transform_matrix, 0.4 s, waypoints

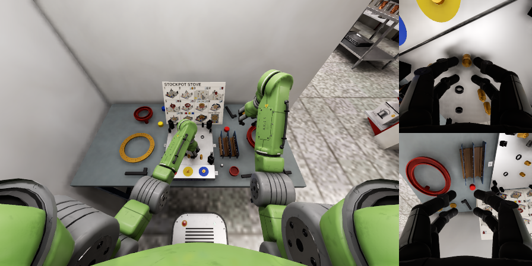R 528 -230 320, 28 -2 -96, 7 100 0, 30, tips 18 -23 146, 18 23 147, -18 23 147, -18 -23 147. L 487 57 57, 0 0 -100, 41 91 0, 24, tips 19 20 146, 18 -20 146, -18 -19 146, -18 19 146. Base. Head 0 55. Camera 105 -1 820, 57 0 -82, 0 -100 0
right matrix: -0.958 0.072 0.276 0.528 0.069 0.997 -0.020 -0.230 -0.277 0.000 -0.961 0.320; gripper: 0.030; thumb: 0.018 -0.023 0.146; index: 0.018 0.023 0.147; middle: -0.018 0.023 0.147; ring: -0.018 -0.023 0.147
left matrix: -0.913 0.408 -0.001 0.487 0.408 0.913 -0.002 0.057 0.000 -0.002 -1.000 0.057; gripper: 0.024; thumb: 0.019 0.020 0.146; index: 0.018 -0.020 0.146; middle: -0.018 -0.019 0.146; ring: -0.018 0.019 0.146
base: 0.000 0.000 0.000
head: 0.001 0.961

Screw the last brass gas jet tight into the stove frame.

right matrix: -0.959 0.072 0.276 0.528 0.069 0.997 -0.021 -0.231 -0.276 -0.001 -0.961 0.321; thumb: 0.018 -0.023 0.147
left matrix: -0.882 -0.471 -0.003 0.486 -0.471 0.882 -0.005 0.073 0.004 -0.003 -1.000 0.057; gripper: 0.025; index: 0.018 -0.019 0.146; middle: -0.018 -0.020 0.146
